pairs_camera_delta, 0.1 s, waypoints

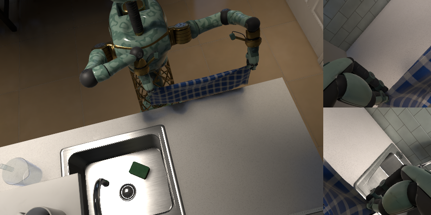R -47 -76 1234, 9 32 94, 25 91 -34, 0, tips 12 33 105, 18 41 105, 4 41 105. L 391 -185 1229, 9 32 94, -23 -91 34, 0, tips 12 -32 105, 19 -42 105, 5 -41 105. Camera 2182, -11 -41 -91

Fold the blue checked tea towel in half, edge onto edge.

R: position x=+1 y=+1 z=+59 rotation rx=+4.6 ry=-0.7 rz=+1.3 grip=+1 thumb thumb_x=+5 thumb_y=+33 thumb_z=-19 index index_x=-3 index_y=-22 index_z=-13 middle middle_x=+0 middle_y=-11 middle_z=-7 | L: position x=+1 y=+2 z=+58 rotation rx=+4.4 ry=-0.9 rz=+0.6 thumb thumb_x=+5 thumb_y=-35 thumb_z=-20 index index_x=-4 index_y=+24 index_z=-13 middle middle_x=+0 middle_y=+9 middle_z=-5
